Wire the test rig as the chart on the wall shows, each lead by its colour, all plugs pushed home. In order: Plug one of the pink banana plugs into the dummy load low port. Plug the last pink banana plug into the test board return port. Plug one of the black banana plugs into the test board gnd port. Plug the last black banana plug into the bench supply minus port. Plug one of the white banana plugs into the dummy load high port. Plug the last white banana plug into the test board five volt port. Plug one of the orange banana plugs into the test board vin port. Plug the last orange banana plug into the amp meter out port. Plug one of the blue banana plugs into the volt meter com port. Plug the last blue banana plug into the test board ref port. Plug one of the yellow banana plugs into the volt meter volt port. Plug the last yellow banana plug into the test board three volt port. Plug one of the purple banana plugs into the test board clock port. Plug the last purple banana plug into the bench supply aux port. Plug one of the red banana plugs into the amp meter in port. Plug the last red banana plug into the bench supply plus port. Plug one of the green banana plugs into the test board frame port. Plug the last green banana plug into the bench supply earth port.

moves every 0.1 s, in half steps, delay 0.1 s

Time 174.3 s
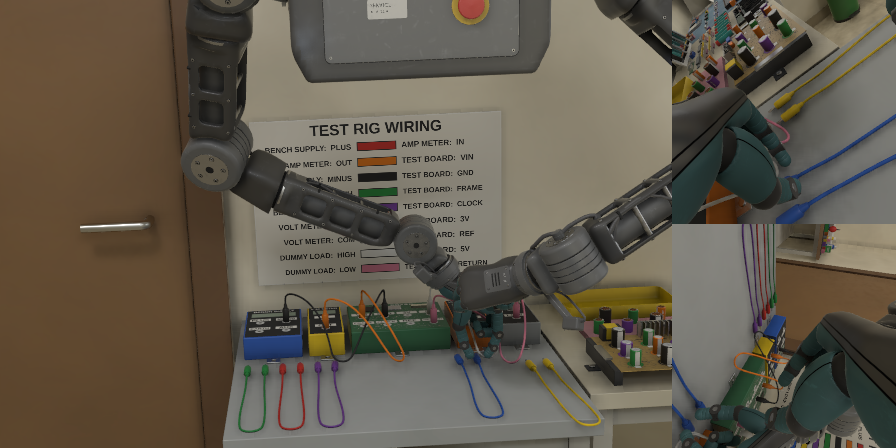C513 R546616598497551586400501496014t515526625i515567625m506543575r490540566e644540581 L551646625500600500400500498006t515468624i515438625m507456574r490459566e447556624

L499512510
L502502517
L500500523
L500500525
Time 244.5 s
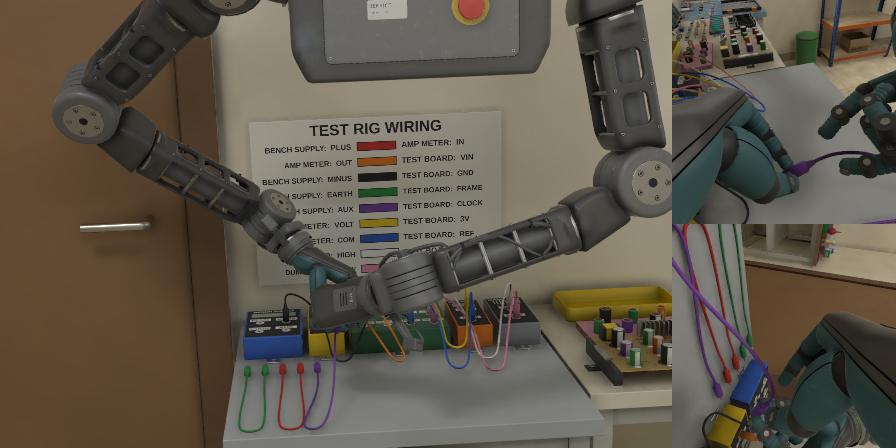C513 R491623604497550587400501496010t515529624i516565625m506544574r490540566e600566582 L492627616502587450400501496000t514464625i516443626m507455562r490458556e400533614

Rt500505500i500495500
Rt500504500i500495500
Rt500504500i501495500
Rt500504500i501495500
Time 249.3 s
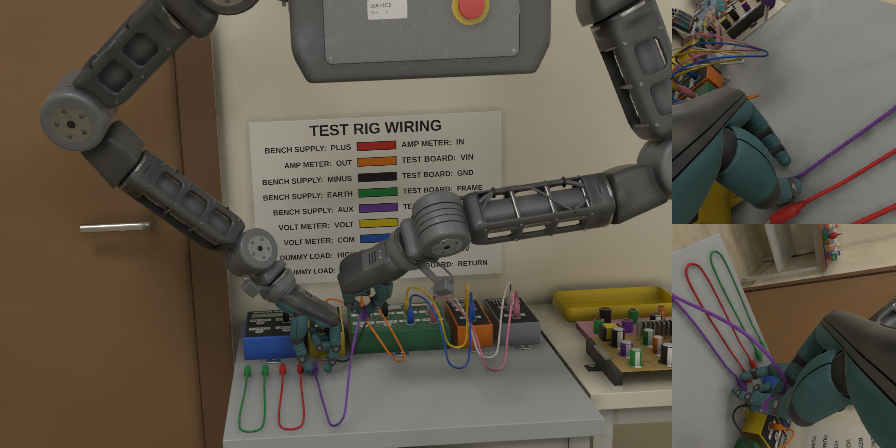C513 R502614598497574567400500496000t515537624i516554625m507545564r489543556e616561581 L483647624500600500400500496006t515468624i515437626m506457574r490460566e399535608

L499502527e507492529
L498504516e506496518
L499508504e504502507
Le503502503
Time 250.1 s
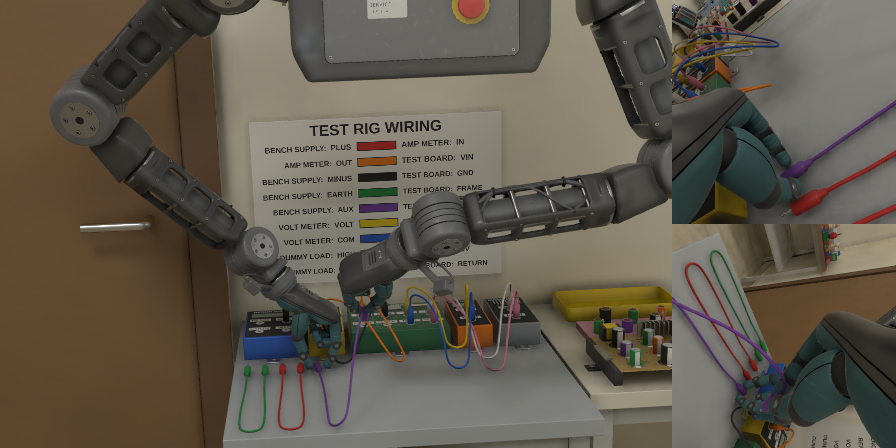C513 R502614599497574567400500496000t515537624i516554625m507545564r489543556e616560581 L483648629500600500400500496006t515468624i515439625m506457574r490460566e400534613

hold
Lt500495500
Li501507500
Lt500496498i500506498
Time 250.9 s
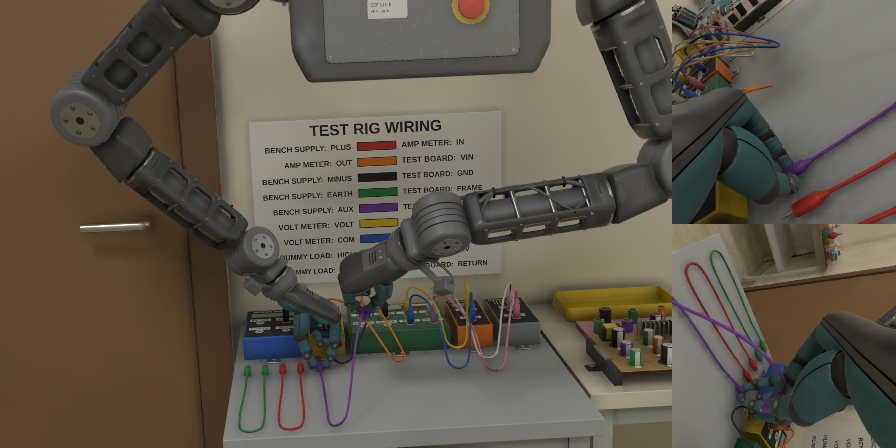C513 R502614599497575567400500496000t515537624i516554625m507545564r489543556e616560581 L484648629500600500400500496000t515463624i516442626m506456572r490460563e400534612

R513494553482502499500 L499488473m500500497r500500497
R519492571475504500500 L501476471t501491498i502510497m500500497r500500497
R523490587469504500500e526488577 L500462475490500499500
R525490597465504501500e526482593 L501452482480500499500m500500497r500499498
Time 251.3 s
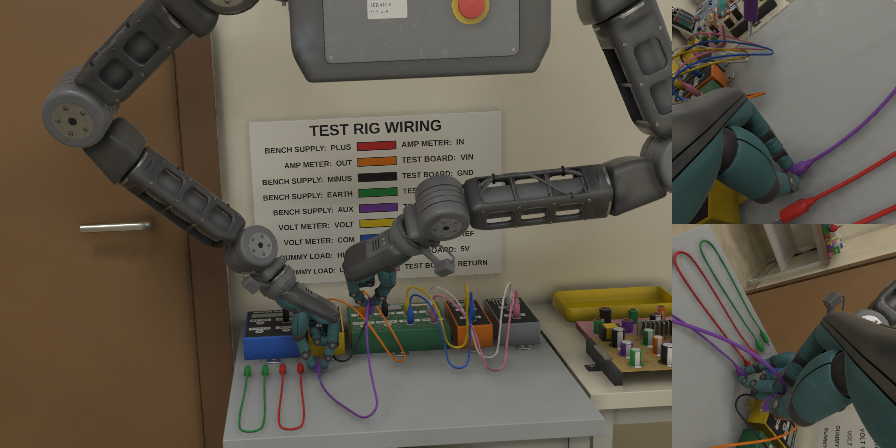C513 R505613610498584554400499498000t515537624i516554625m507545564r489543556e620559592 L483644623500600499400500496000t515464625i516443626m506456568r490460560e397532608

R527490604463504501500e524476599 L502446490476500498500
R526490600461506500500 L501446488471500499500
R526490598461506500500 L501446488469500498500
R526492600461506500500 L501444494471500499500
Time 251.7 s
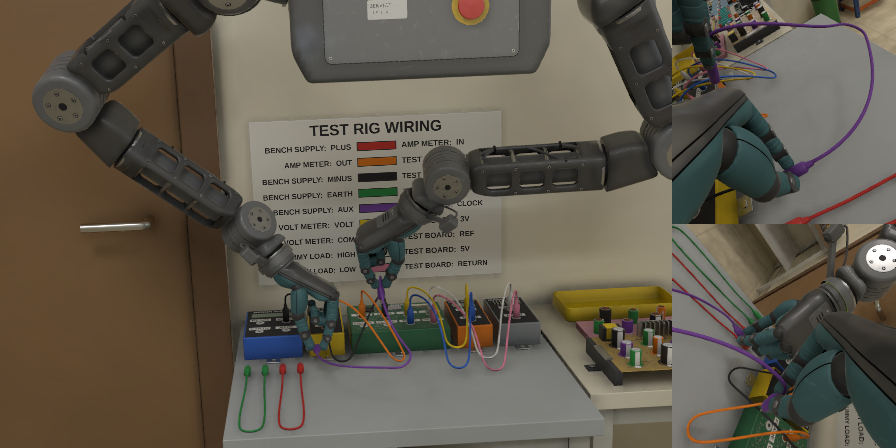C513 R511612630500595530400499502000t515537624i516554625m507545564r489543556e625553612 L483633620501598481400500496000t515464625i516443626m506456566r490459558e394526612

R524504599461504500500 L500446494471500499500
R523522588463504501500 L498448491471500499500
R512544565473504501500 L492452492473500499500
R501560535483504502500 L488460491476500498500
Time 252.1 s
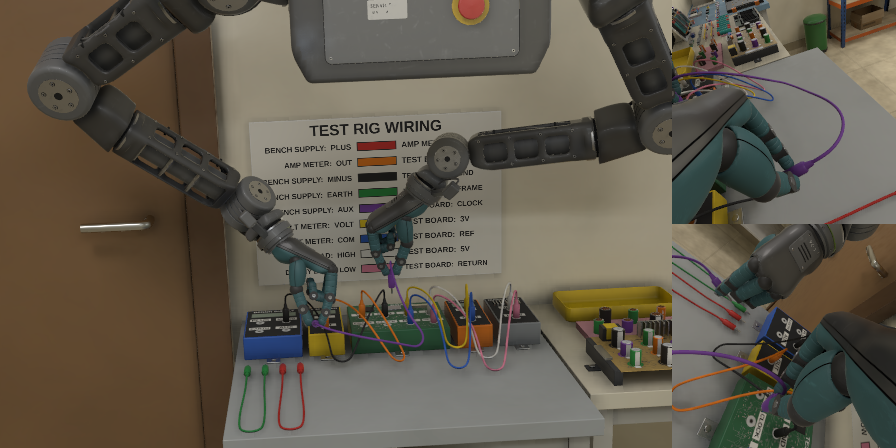C513 R516615649500600505400500505000t515537624i516554625m507545564r489543556e624546627 L483622618501592461400500496000t515464625i516443626m506456566r490459558e392522612

R489554510 L484476490480500499500
R483532502 L483492494486500498500
R488514499 L490498499
R494504499 L496500499
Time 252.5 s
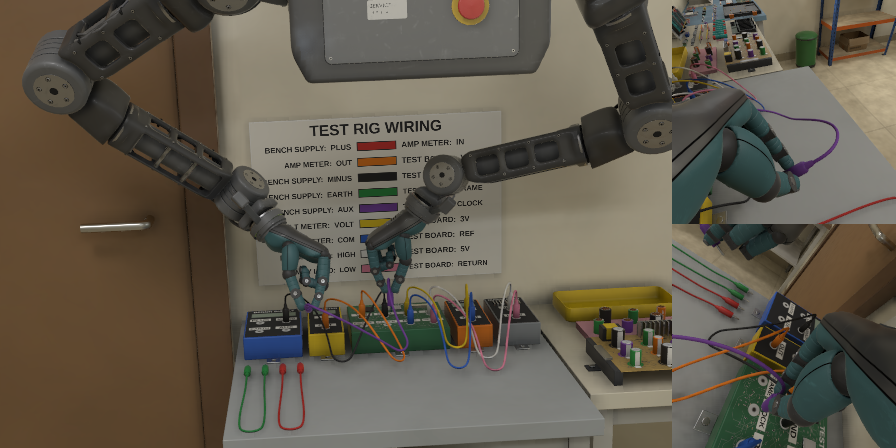C513 R513624652499600500400499506000t515537624i516554625m507545564r489543556e620549628 L480617616502587450400500496000t515464625i516443626m506456566r490459558e391521612

hold
hold
hold
R500502498
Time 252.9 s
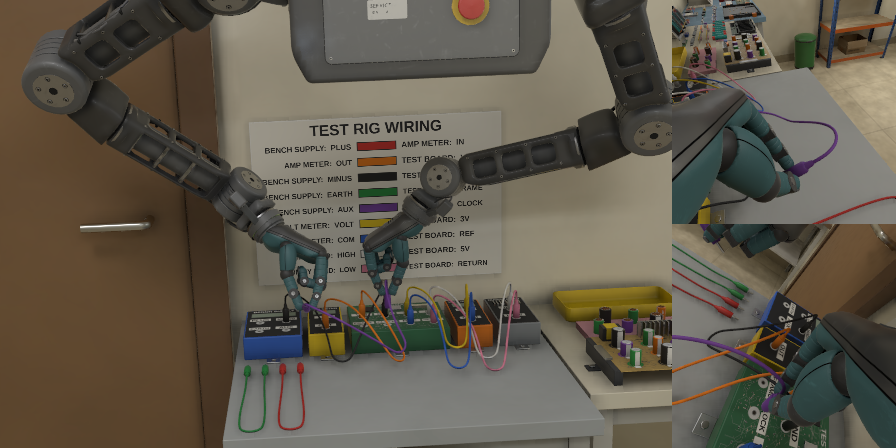C513 R513624652500600500400500506000t515537624i516554625m507545564r489543556e620549628 L480617616502587450400500496000t515464625i516443626m506456566r490459558e391521612

R503508497498500500500
R503516495
R499518498498500500500
R496516501
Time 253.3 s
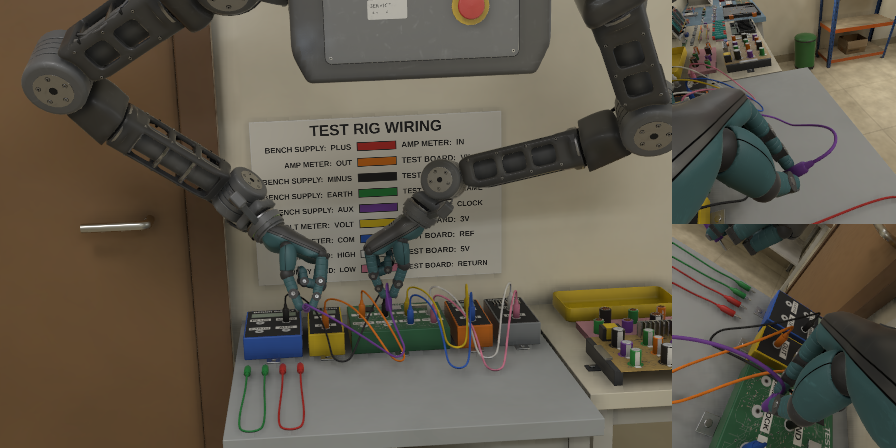C513 R514626651500600499400500506000t515537624i516554625m507545564r489543556e619549627 L480617616502587450400500496000t515464625i516443626m506456566r490459558e391521612

R495514505
R497512503
hold
hold
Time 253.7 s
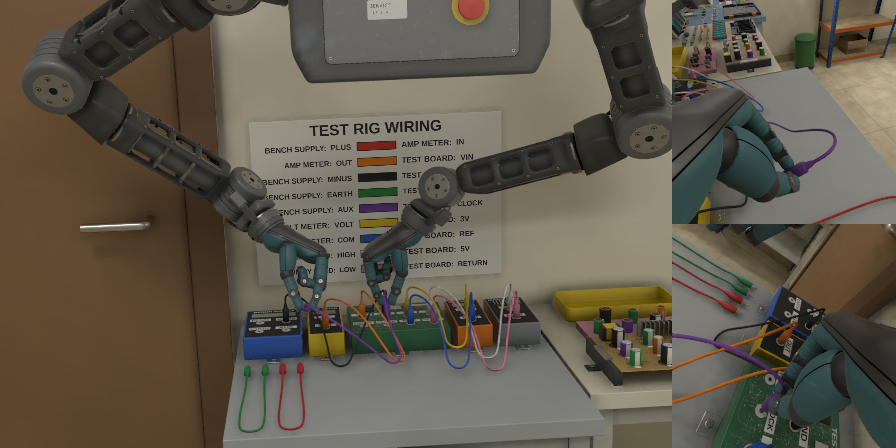C513 R513629652500600499400500506000t515537624i516554625m507545564r489543556e617550627 L480617616502587450400500496000t515464625i516443626m506456566r490459558e391521612

hold
hold
hold
R502510500
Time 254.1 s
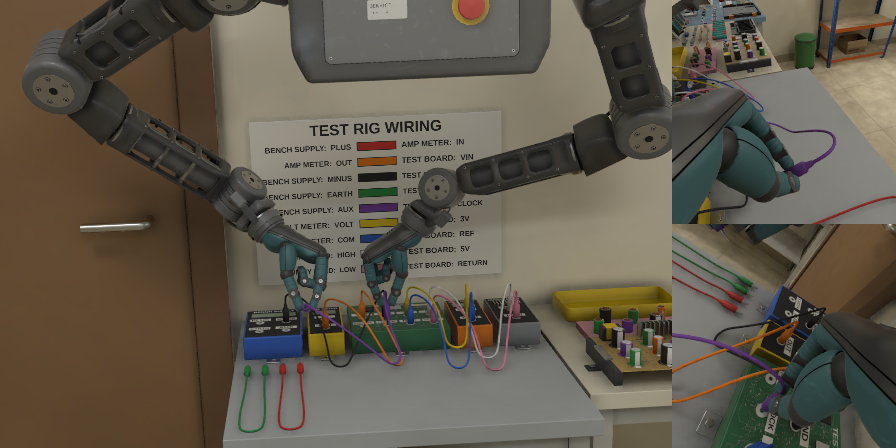C513 R513629652500600499400500506000t515537624i516554625m507545564r489543556e617550627 L480617616502587450400500496000t515464625i516443626m506456566r490459558e391521612

R504520499
R507524498
R507524498
R507526496
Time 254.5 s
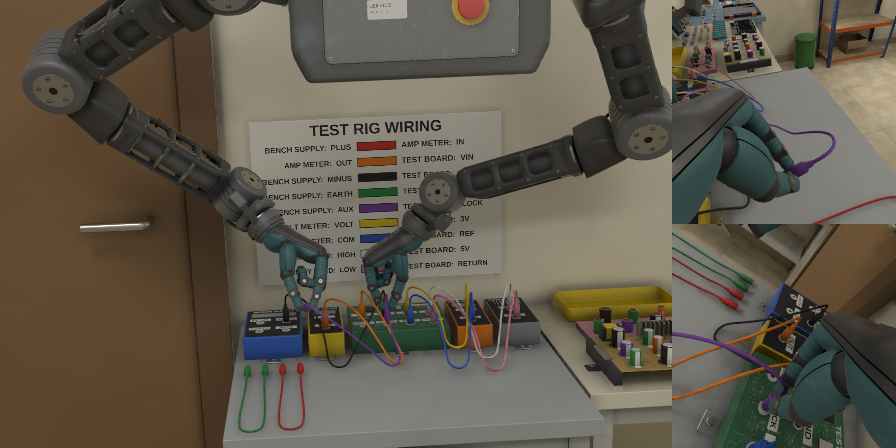C513 R513632652499600499400499506000t515537624i516554625m507545564r489543556e617550627 L480617616502587450400500496000t515464625i516443626m506456566r490459558e391521612

R506526493i501493498m500499501r500500501
R508522494
hold
hold
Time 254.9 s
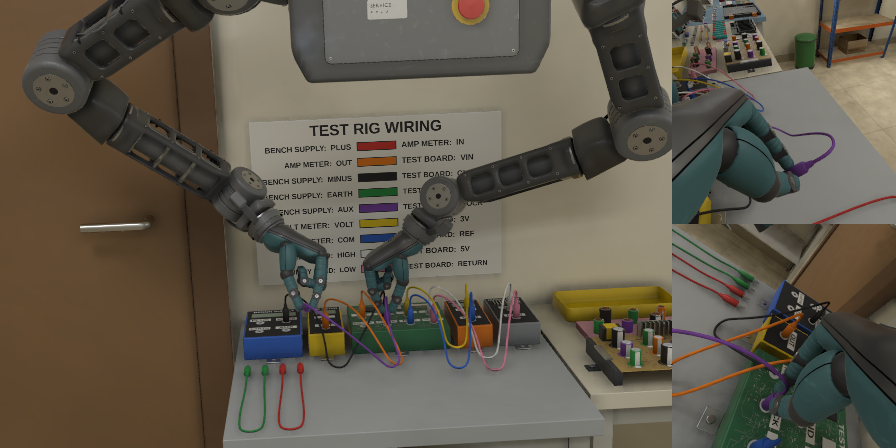C513 R513633652499600499400499506000t514537624i516555626m507544564r489543557e617551627 L480617616502587450400500496000t515464625i516443626m506456566r490459558e391521612

R505512495t501506498i501494498m500500501r501499501
R501502496t501500499i500501499m500499503r501498504
R500502498t501492500i499509500m500499507r500499505
R500496498t501490500i499511500m500500505r500499506
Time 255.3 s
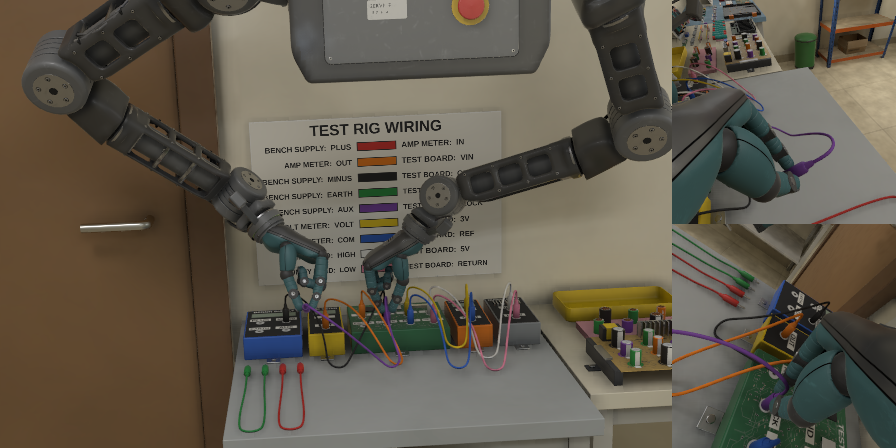C513 R513632652500600499400500506000t514536624i516556625m507544567r490541560e616551627 L480617616502587450400500496000t515464625i516443626m506456566r490459558e391521612

R500470502t501491500i499511500m500500503r500499505
R499440504502500500500i500505500m500500502
R494420492510498501500m500500502
R491416469521498499500m500500502
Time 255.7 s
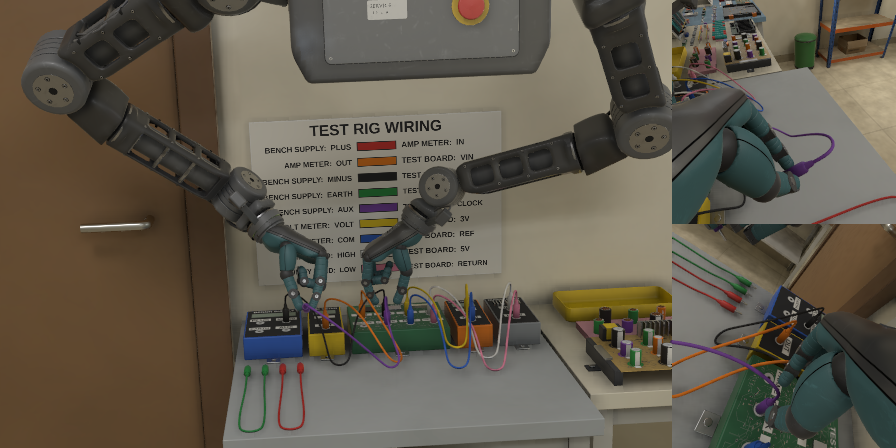C513 R513624652500600500400500506013t515527624i515567625m507543572r490540566e620549627 L480617616502587450400500496000t515464625i516443626m506456566r490459558e391521612

R485434438532496498500m499500502
R480456416535496499500
R475472405537496499500m500500501
R475478403539496500500
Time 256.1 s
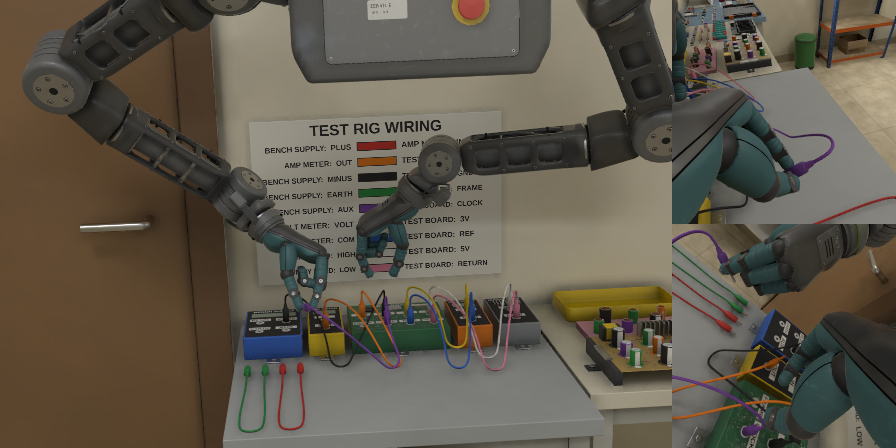C513 R510612640500598522400499503014t515526624i516567625m506543574r490540566e622553616 L480617616502587450400500496000t515464625i516443626m506456566r490459558e391521612

R478482401540496498500e486532418
R478482401540496498500e484528417
R477484403541496500500e480524416
R475484405541496500500e476520417
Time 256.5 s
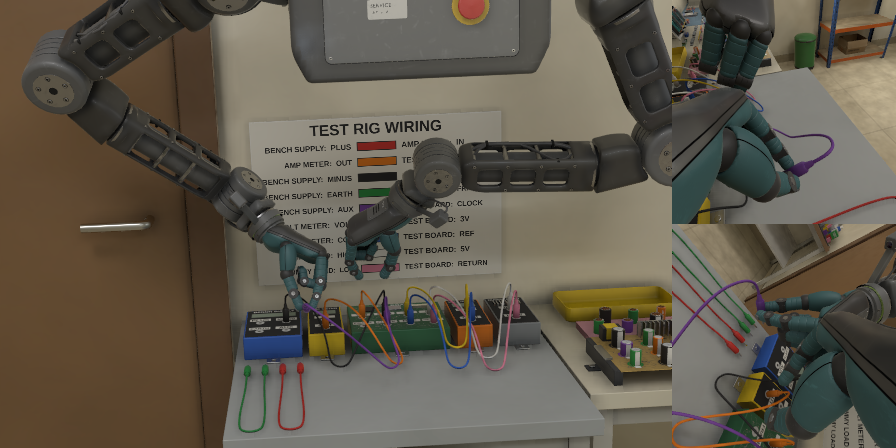C513 R505607620500588548400499501014t515526624i516567625m506543574r490540566e619559598 L480617616502587450400500496000t515464625i516443626m506456566r490459558e391521612

R466486409540496498500e462520424
R451488417540496498500e447522435
R431494441539496500500e426524452
R416502464539496500500e413524469
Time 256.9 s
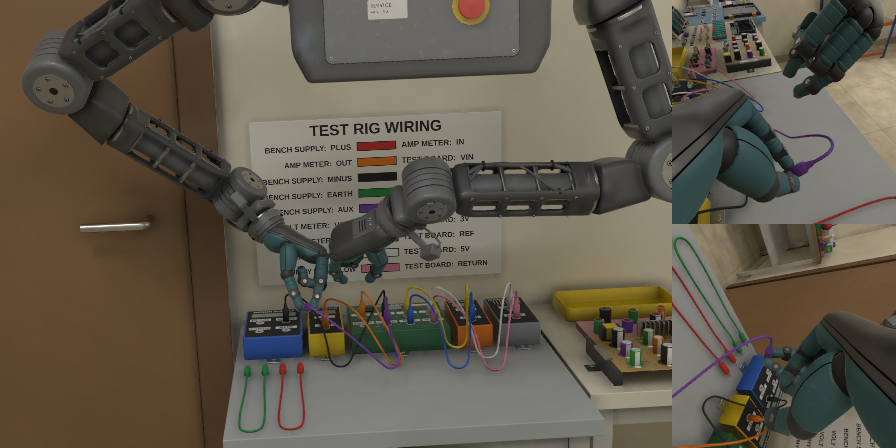C513 R494603601498568573400500498014t515526624i516567625m506543574r490540566e608564584 L480617615502587450400500496000t515464625i516443626m506456566r490459558e391521612

R419518487535496499500e413520486
R432534499531496500500e424514497
R461540507518498501500e453506505
R485536509
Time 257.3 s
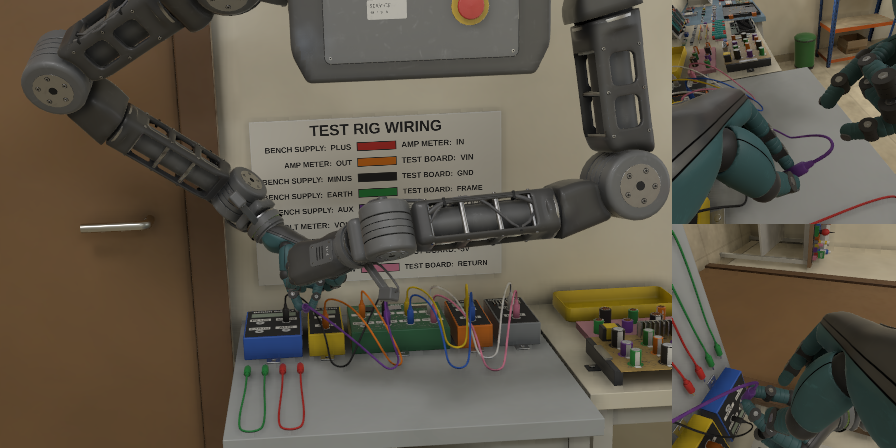C513 R481607600497551586400501496014t515526624i516567625m506543574r490540566e593567582 L480617616502587450400500496000t515464625i516443626m506456566r490459558e391521612

R500524506
hold
hold
hold
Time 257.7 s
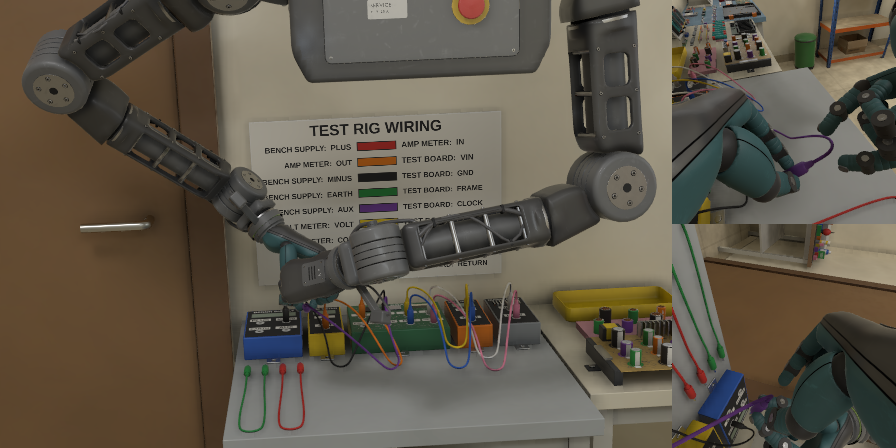C513 R480611601497551586400501496014t515526624i516567625m506543574r490540566e592567583 L480617616502587450400500496000t515464625i516443626m506456566r490459558e391521612

R497516526t500503501i500495500
R494530548
R493524542t500504500i500495500
Rt499505500i500495500
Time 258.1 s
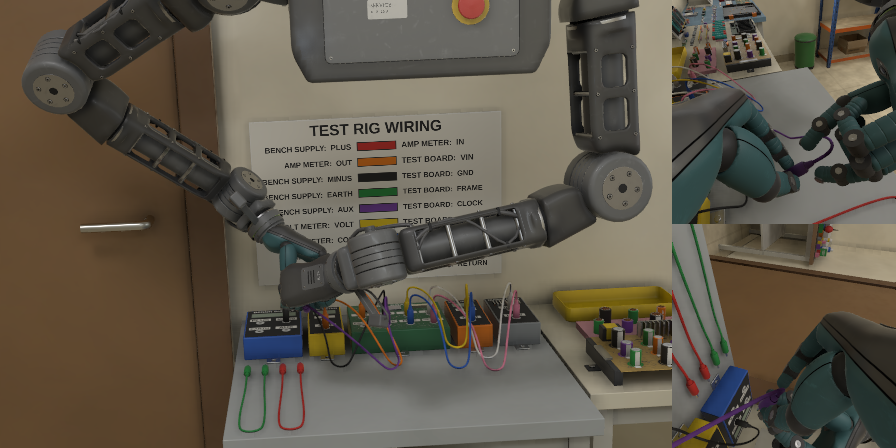C513 R479615608497550586400501496009t516529625i516563626m506543574r490540566e591567586 L480617616502587450400500496000t515464625i516443626m506456566r490459558e391521612

Rt499505500i500495500
Rt500505500i501495500
Rt500505500i500495500
Rt500505500i500494500
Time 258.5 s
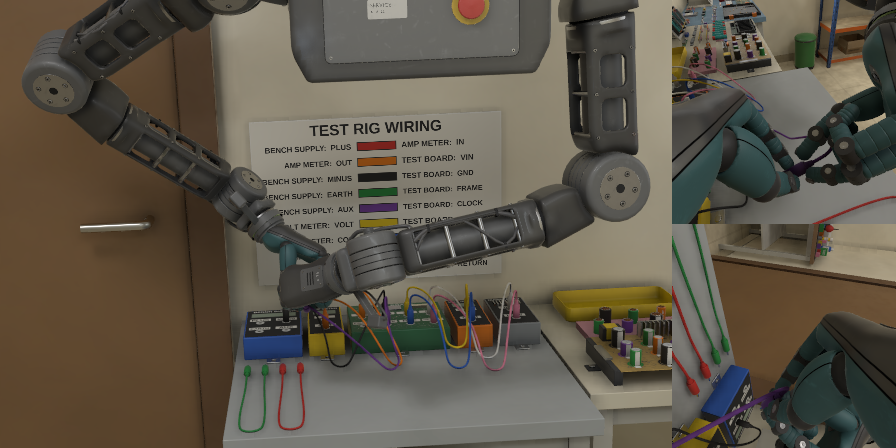C513 R479615608497551586400501496000t515536625i516557626m506543574r490540566e591567586 L480617616502587450400500496000t515464625i516443626m506456566r490459558e391521612

Rt500505500i500499500
R501500502t500502499i501496499
Rt501506498i502492497m500500498r500500499
Rt501507497i502490496m500500497r500500497
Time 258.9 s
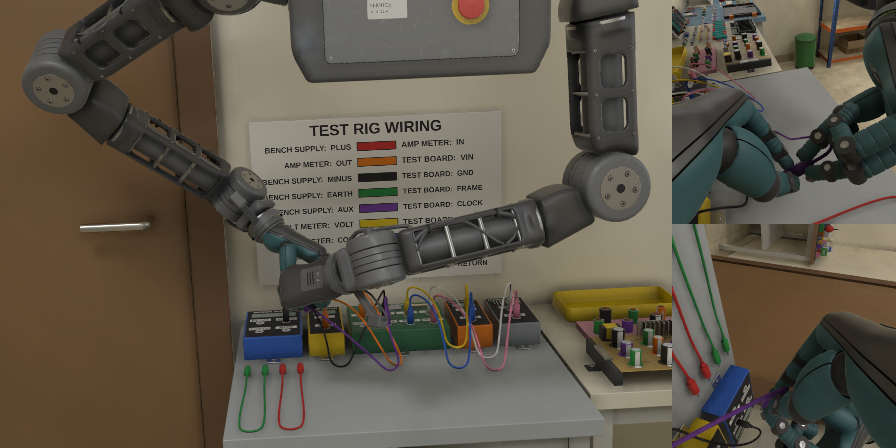C513 R479615608497551586400501496000t515537625i516556626m506543574r490540566e591567586 L480617616502587450400500496000t515464625i516443626m506456566r490459558e391521612

Ri501490497m500500497
Rt501508497m500500497r500500497
Rt500508498m500500497r500500497 Lt502493498i501507498m500500501r500500501
Rm500500497 Lt500498499i500503499m500500501r500500501
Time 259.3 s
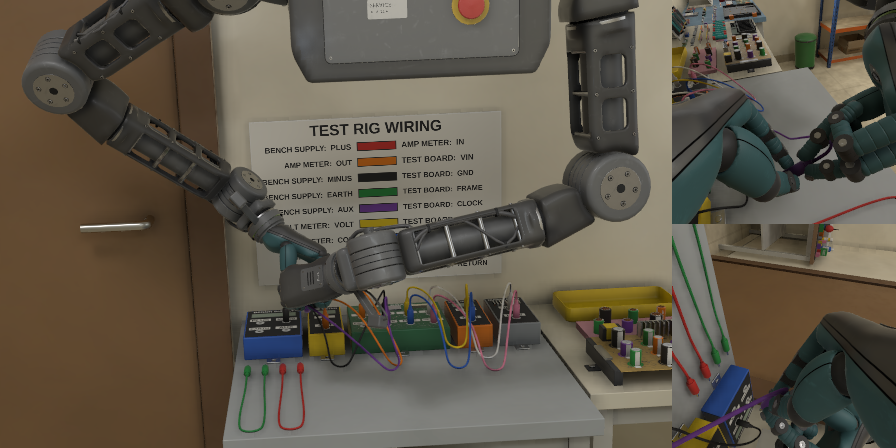C513 R479615608497551586400501496000t515538624i516555626m507543570r490540562e591567586 L480617616502587450400500496000t515464625i516443626m506456566r490459558e391521612

Rm500500497r500501497 Lt500501500i500499500m500500499r500500499
Lt500503500i500497500m500500499r500500499
Rt501509497i502490496m500500497r500501498 Lt501505500i500496500
Lt500505500i499495499m500500502r500501504
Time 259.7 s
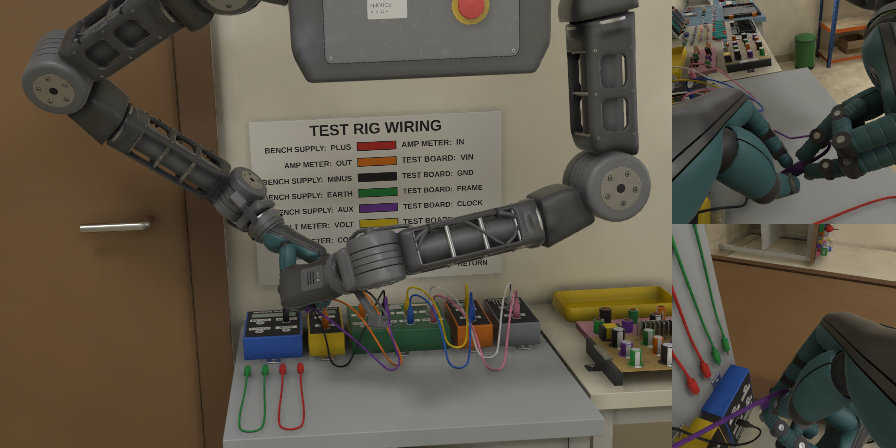C513 R479615608497551586400501496000t515537625i516554626m507543566r490541558e591567586 L480617616502587450400500496004t515467625i516439627m506456565r490459558e391521612

Ri502490497m500501498r500501498 Lt500503500i499497499m500500504r500501506
Li499499499m500500504r500501506
Lt500499500i500501500m500499504r500500504
Li500501500m500499503
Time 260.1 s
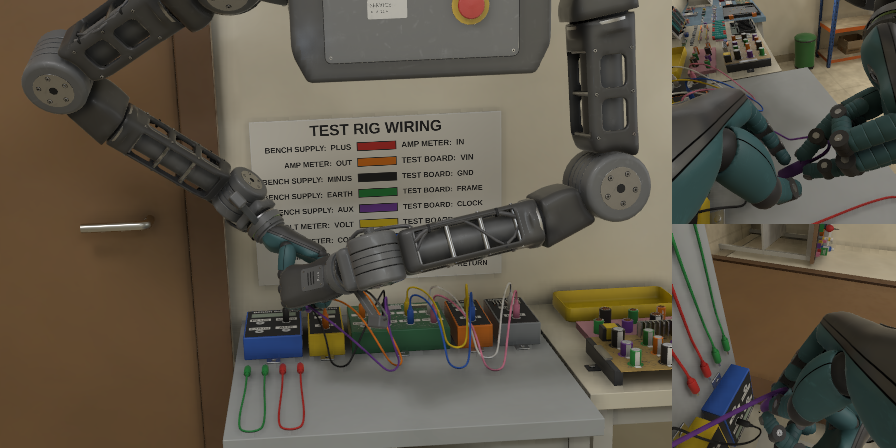C513 R479615608497551586400501496000t515537624i517554626m507544564r490542557e591567586 L480617615502587450400500496008t515469625i515437626m506456570r490460565e391521612

L499496504m500500502
L499482512m500500502r500500501
L495468519
L471468515m500500502e484470492
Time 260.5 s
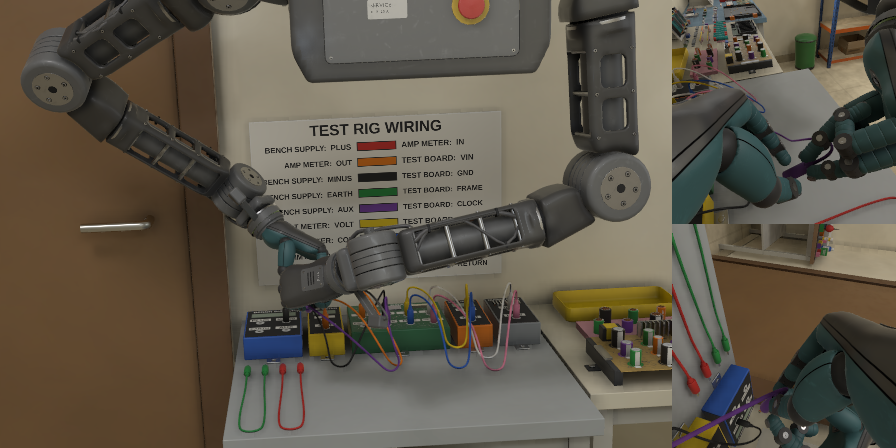C513 R479615608497551586400501496000t515537624i517554626m507544564r490542557e591567586 L479613618502587450400500496007t515469625i515437626m506456573r490460566e390519611

L441480503
R497500505496500499500 L416498489504500501500m500501501
R494498515490500499500 L405512477506500501500
R487492536478500498500 L402518473508500502500
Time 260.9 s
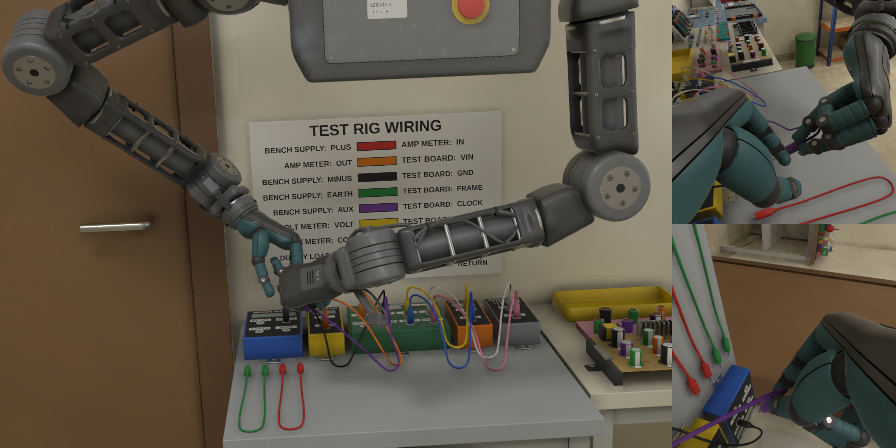C513 R478615610497555583400501496000t515537624i517554626m507544564r490542557e591567587 L461613616502588453400500496007t515469625i515437626m506457574r490460566e385511603

R482490553467500500500 L405518476508500500500
R481488559463500499500e492502539 L411516477508500500500
R482488553465500499500e489500543 L423514480508500502500
R485490542473500499500e489500536 L444510486506500501500
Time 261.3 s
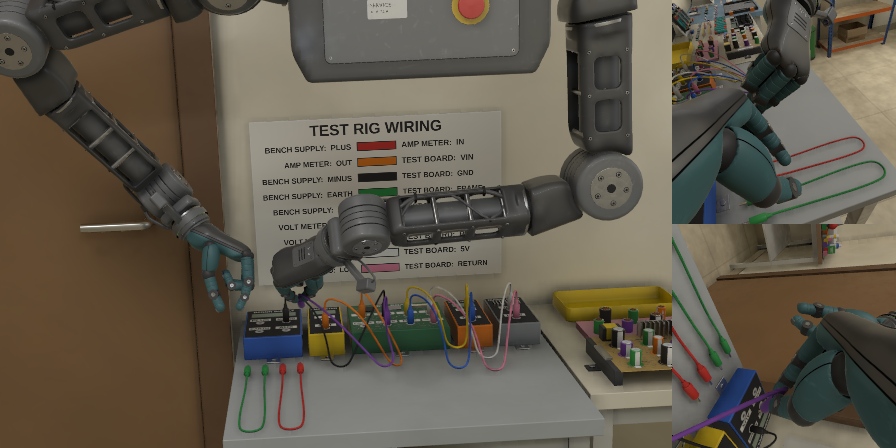C513 R475614621498574567400501495000t515537624i517554626m507544564r490542557e590567594 L444616611501591458400499496006t515469625i515437626m506457574r490460566e381504594

R489494536477500500500 L465508491
R487494544471500499500 L485504496
R481490557465502499500
R477488564461502498500
